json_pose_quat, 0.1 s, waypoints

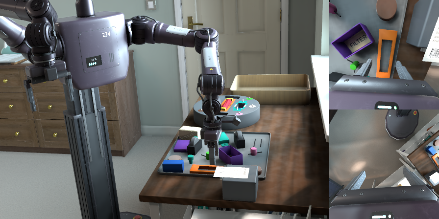R 400 -316 399, 0 0 -100, 0 100 0, 110. L 528 216 66, -1 0 -100, 63 -78 0, 69. Base. Camera 1628 -737 778, -78 53 -33, 58 81 -9
{"right": {"position": [0.400, -0.316, 0.399], "rotation": [0.001, 0.000, -1.000, -0.001], "gripper": 0.110}, "left": {"position": [0.528, 0.216, 0.066], "rotation": [0.000, -0.943, -0.332, 0.003], "gripper": 0.069}, "base": [0.000, 0.000, 0.000]}

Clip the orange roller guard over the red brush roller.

{"right": {"position": [0.399, -0.316, 0.399]}, "left": {"position": [0.531, 0.211, 0.046], "rotation": [0.000, -0.945, -0.327, 0.000]}}
